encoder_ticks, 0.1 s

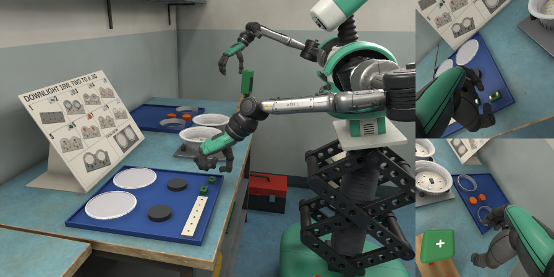R joints 99 78 -66 108 97 -72 -1, 524 -303 990, -1 0 -100, 85 53 -1, 64, tips 15 7 124, 21 86 125, 4 87 125, -13 87 121, -27 89 109. L joints 76 104 -76 127 64 -45 41, 450 402 821, 0 0 -100, -100 -8 0, 15, tips 17 -26 106, 17 -68 108, 7 -44 74, -10 -40 66, -21 -39 60. Torso joints 162. Base. Camera 279 1169 1229, 22 -91 -36, -97 -24 0
3171,2940,1300,3275,3147,1225,2032,64,15,7,124,21,86,125,4,87,125,-13,87,121,-27,89,109,2908,3229,1188,3490,2773,1534,2511,15,17,-26,106,17,-68,108,7,-44,74,-10,-40,66,-21,-39,60,162,0,0,2048

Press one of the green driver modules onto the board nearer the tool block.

3155,2932,1284,3283,3053,1251,2152,64,15,8,124,21,86,125,4,87,125,-13,86,121,-27,89,109,2909,3228,1189,3488,2776,1533,2508,15,17,-26,107,17,-68,108,7,-44,74,-10,-40,66,-22,-39,60,162,0,0,2048
